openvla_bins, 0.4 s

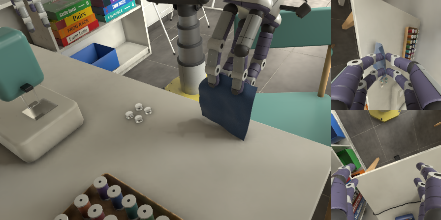R -543 -382 1168, 13 76 64, 53 49 -69, 202, tips 29 -117 235, 29 116 235, -29 116 235, -29 -116 235. L 145 -67 660, -31 94 12, -54 -7 -84, 0, tips 29 8 236, 29 -16 236, -29 -12 235, -29 12 236. Camera 516, -13 -76 -64

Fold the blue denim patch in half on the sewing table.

128 128 128 128 128 128 255 128 128 128 128 128 128 128 128 128 128 128 128 124 125 120 130 129 126 0 128 128 128 128 128 128 128 128 128 128 128 128
